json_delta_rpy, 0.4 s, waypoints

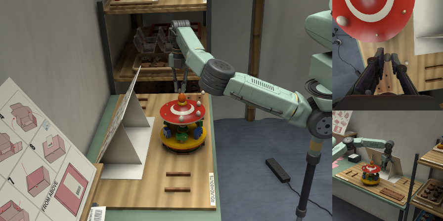R 559 -466 203, 9 14 -99, 87 -49 1, 16. Base. Camera 933 808 916, -20 -83 -53, -96 27 -6

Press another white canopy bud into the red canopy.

{"arm": {"position": {"x": 4.0, "y": 52.3, "z": 6.1}, "rotation": {"roll": 0.6, "pitch": 0.1, "yaw": -3.6}, "grip": 0.08}}
